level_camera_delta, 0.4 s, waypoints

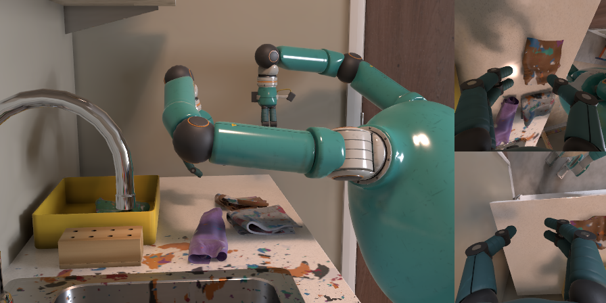R 116 264 1653, 0 100 0, 7 0 -100, 45, tips 0 -32 146, 12 31 146, -12 30 146. L -45 302 1418, 32 94 8, 91 -33 24, 55, tips 0 37 146, 12 -36 146, -12 -36 147. Base. Camera 412, 0 18 98, 100 1 0

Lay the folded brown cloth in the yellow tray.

R500500500500500500499t500500500i500500500m500500500 L531554504500514502501t500500500i500500500m500500500 B500500500
